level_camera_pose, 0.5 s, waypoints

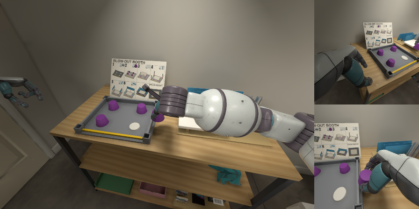R 6 393 475, -42 86 29, 56 -1 83, 51, tips 22 21 153, 30 91 154, 6 93 154. L -619 344 505, 53 82 -20, -34 -1 -94, 25, tips 21 -26 154, 22 -90 155, 9 -54 93. Base. Head -9 36. Camera 533, 0 59 81, 100 0 0
R501598369458586529556499583051t500500500i500500500m500500500 L345586376553582480466499406025t500500500i500500500m500500500 B500500500 E500500

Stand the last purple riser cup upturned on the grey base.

R474608373453586521541499591036t501510499i500495499m500496499 L345586376554582480466499406026 B501500500 E499500
